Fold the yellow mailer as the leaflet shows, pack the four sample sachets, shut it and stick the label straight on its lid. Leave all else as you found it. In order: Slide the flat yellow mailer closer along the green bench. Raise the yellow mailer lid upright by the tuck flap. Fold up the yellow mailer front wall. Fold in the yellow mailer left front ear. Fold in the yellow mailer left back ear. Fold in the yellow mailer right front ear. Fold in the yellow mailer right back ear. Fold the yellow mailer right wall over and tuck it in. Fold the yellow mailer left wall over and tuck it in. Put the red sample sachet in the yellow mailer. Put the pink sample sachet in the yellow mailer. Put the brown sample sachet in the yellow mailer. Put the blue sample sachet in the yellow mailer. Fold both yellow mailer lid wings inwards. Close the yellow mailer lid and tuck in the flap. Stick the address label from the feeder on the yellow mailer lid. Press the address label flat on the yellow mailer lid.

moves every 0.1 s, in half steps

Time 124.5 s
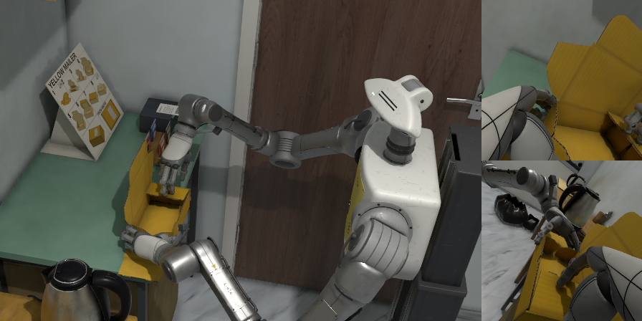C536 R480817650498600494455494411071t512509634i524587635m511605636r489543572e564808692 L468828608512545588599497487104t509510631i527377627m510376629r488382628e555835511

Ri502511500m496485499 Lt500466502
Ri502508500m496484499 Lt500466502
Rm496482499 Lt500466502
Rm496480498 Lt500466502
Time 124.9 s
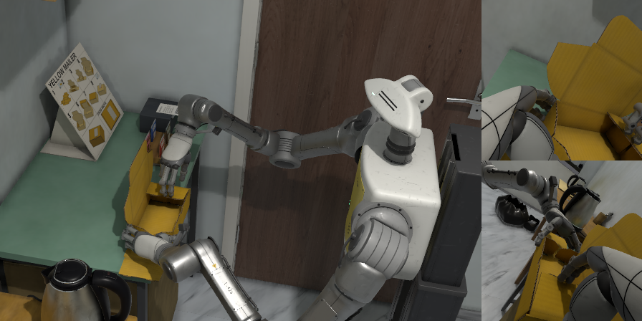C536 R480817650498600494456494411074t512509634i526595635m509603636r489543572e564808692 L468828608512545588599498488104t509510631i527377627m510376629r488382628e555836512

Ri500500501m496480498 Lt500466502
Ri499496501m498484498 Lt500466502
Ri499495500 Lt500466502
Rm500498500 Lt500466502
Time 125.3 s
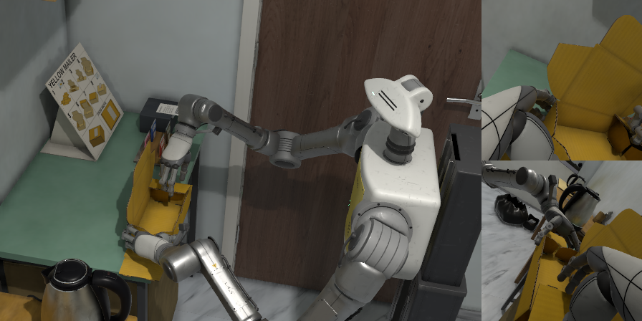C536 R480817650498600494455494411063t512509634i526594636m505582634r489543572e564808692 L468828609512545588599498488104t509510631i527377627m510376629r488382628e555836512

Rm500502501 Lt500466502
Ri500499500m500504501 Lt500466502
Rt498489499 Lt500466502
Rt497483499 Lt500466502
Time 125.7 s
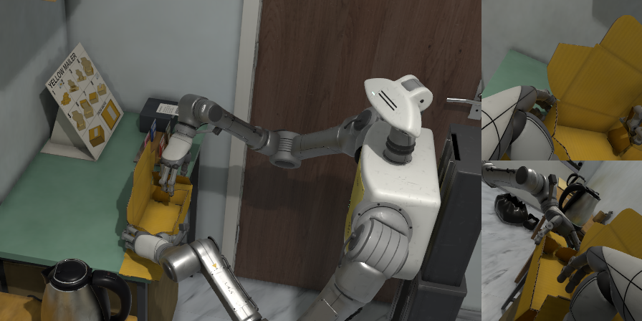C536 R480817650498600495455494411065t512508634i526593635m505585634r489543572e564808692 L468828609512545588599498488104t509510631i527377627m510376629r488382628e555836512

Rt497483498 Lt500466502
Rt498487497 Lt500466502
Rt500501500 Lt500466502
Rt501507501 Lt500466502
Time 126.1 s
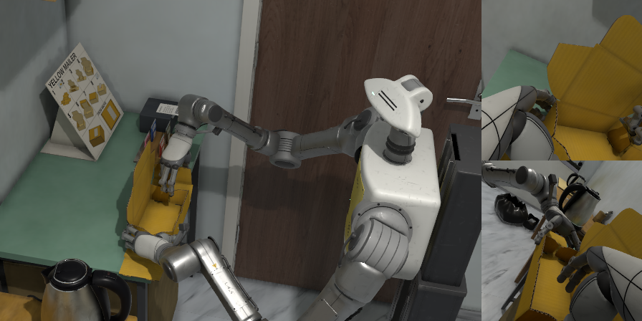C536 R480817650498600495455494411084t509488632i526592635m505586634r489543572e564808692 L468828609512545588599498488104t509510631i527377627m510376629r488382628e555836512

Rt501509502 Lt500466502
Lt500466502
Rt501506501 Lt500466502
Rt501507501 Lt500466502
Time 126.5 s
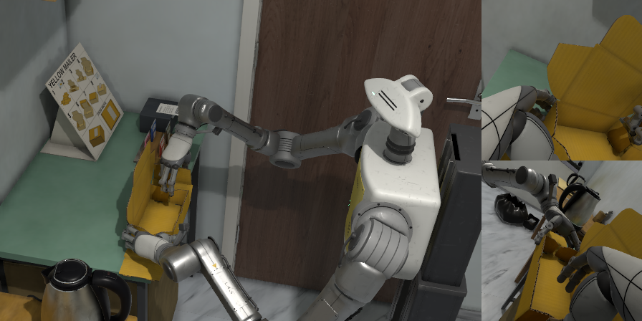C536 R480817650498600495455494411076t510496634i526592635m505586634r489543572e564808692 L468828609512545588599498488104t509510631i527377627m510376629r488382628e556836512

Rt501508501 Lt500466502
Lt500466502
Rt500502501 Lt500466502
Rt499497500 Lt500466502
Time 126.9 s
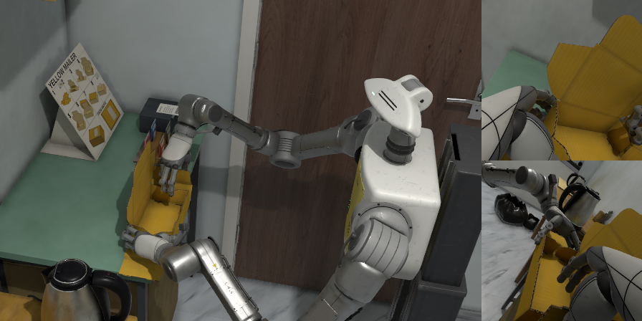C536 R480817650498600495455494411071t511502634i526592635m505586634r489543572e564808692 L468828609512545588599498488104t509510631i527377627m510376629r488382628e556836512

R498482501502500499500t500505500i500497500m502498500r500500499 Lt500466502
R497450506505500497500t501518500i499491500m502493499r500500497 Lt500466502
R498426517507500496500t502532498i499485499m501492498r500500497 Lt500466502
R500422530508500498500t501531496i499485498m500486497r500500497 Lt500466502
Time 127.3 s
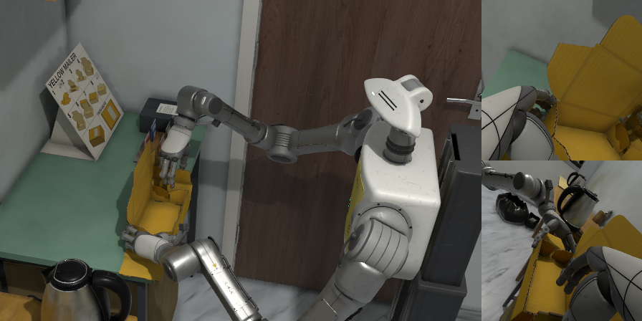C536 R479809652499600498455498411047t513518635i525583635m507579633r489544569e560803694 L468828608512545588599498488104t509510631i527377627m510376629r488382628e556836512

R504438553505502497500t499491499i501509500m500513502r500500502e494440547 Lt500466502
R510466581i501515501r500500503e518448558 Lt500466502
R516490603e533466552 Lt500466502
R517502609500500500500e536482540 Lt500466502
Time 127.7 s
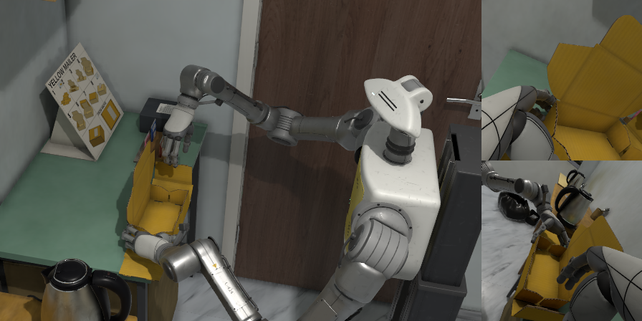C536 R481800664501600500454501411061t512513634i526591635m507590635r489543571e563794704 L468828609512545588599498488104t509510631i527377627m510376629r488382628e556836512

R514522593 Lt500466502
R510558563 Lt499466502
R507588533 Lt499466502
R503604510 Lt499466502
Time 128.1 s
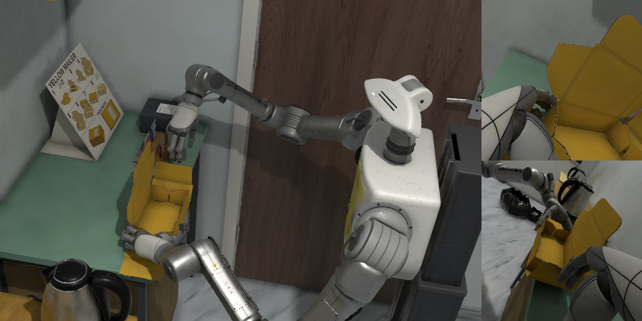C536 R483811682501600500454500411067t512509634i526592635m507592635r489543571e570796708 L468828609512545588599498488104t509510631i527377627m510376629r488382628e555836512

R500586488 Lt499466502
R495550466 Lt499466502
R492512452 Lt499466502
R493492449 Lt499466502
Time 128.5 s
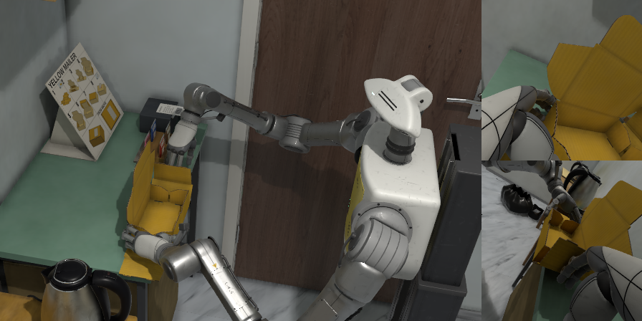C536 R483823678501600500454500411067t512509634i526592635m507592635r489543571e572802704 L468828609512545588599498488104t509510631i527377627m510376629r488382628e555836512

R494482451 Lt499466502
R494476451m500501500 Lt499466502
R493474454500498500500 Lt499466502
R491474455498496501500 Lt499466502
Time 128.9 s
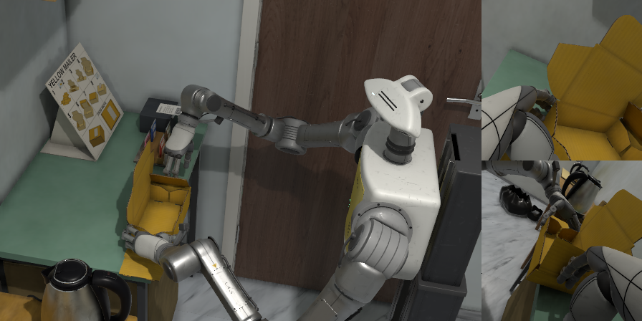C536 R481819668500600501454501411066t512509634i526591635m507592635r489543571e568802702 L468828609512545588599498488104t509510631i527377627m510376629r488382628e555836512

R491478455496492502500i500503500 Lt499466502
R489484451495488503500i500505500 Lt499466502
R490494448494490501500i501507500 Lt499466502
R492508448i501509500e481514469 Lt499466502
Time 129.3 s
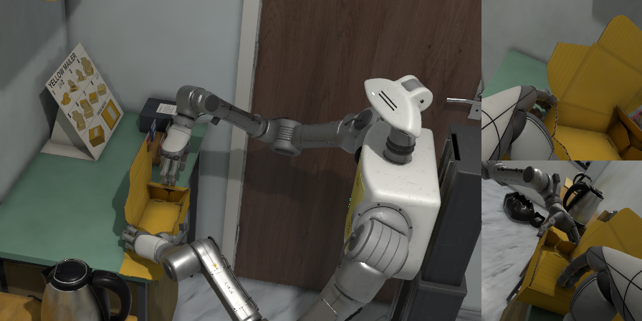C536 R479815658499600498460497408065t512509634i525588635m507593635r489543571e563801699 L468828609512545588599498488104t509510631i527377627m510376629r488382628e555836512

R496514459500498500500i501509500 Lt499466502
Lt499466502
R499504494 Lt499466502
Lt499466502
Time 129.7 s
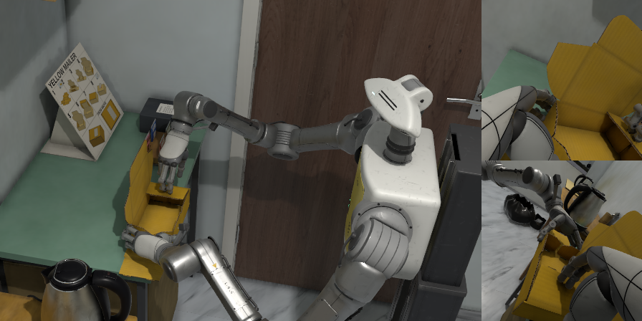C536 R478816653499600497461497408069t512509634i526595635m507593635r489543571e562803696 L468828609512545588599498488104t509510631i527377627m510376629r488382628e556836512

Lt499466502
R497504499500498500500t500503500i500499500m500498500 Lt499466502
R488514495502488499500t501506500i500494500m500494500 Lt499466502
R482522492504480498500t501509500i500490500m500491500 Lt499466502
